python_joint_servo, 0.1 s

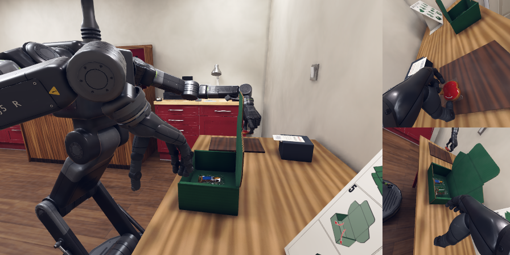R joints 38 66 -28 107 93 -78 -34, 411 -307 998, -3 -5 -100, 45 89 -6, 84, tips 15 -3 124, 21 96 126, 4 97 125, -13 96 122, -27 94 107. L joints 58 48 -47 54 98 -77 -72, 547 382 903, 0 0 -100, -41 91 0, 32, tips 15 -15 110, 15 -79 111, 6 -45 66, -10 -41 58, -22 -41 53. Torso joints 341. Base. Camera 592 -624 1189, -32 91 -25, 95 32 -2
right.servo_j([0.662, 1.145, -0.487, 1.874, 1.627, -1.367, -0.590])
right.gripper.move(0.084)
right.move_thumb(0.015, -0.003, 0.124)
right.move_index(0.021, 0.096, 0.126)
right.move_middle(0.004, 0.097, 0.125)
right.move_ring(-0.013, 0.096, 0.122)
right.move_little(-0.027, 0.094, 0.107)
left.servo_j([1.004, 0.831, -0.822, 0.943, 1.703, -1.341, -1.255])
left.gripper.move(0.032)
left.move_thumb(0.015, -0.015, 0.110)
left.move_index(0.015, -0.079, 0.111)
left.move_middle(0.006, -0.045, 0.066)
left.move_ring(-0.010, -0.041, 0.058)
left.move_little(-0.022, -0.041, 0.053)
torso.move(0.341)
base.move(0.000, 0.000, 0.000)

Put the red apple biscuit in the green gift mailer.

right.servo_j([0.662, 1.145, -0.488, 1.873, 1.626, -1.367, -0.590])
right.move_middle(0.004, 0.096, 0.126)
right.move_ring(-0.013, 0.097, 0.122)
right.move_little(-0.027, 0.097, 0.106)
left.servo_j([1.017, 0.837, -0.820, 0.951, 1.704, -1.357, -1.242])
left.gripper.move(0.017)
left.move_thumb(0.016, -0.018, 0.110)
left.move_index(0.016, -0.076, 0.111)
left.move_middle(0.006, -0.044, 0.064)
left.move_ring(-0.010, -0.042, 0.058)
left.move_little(-0.021, -0.041, 0.052)
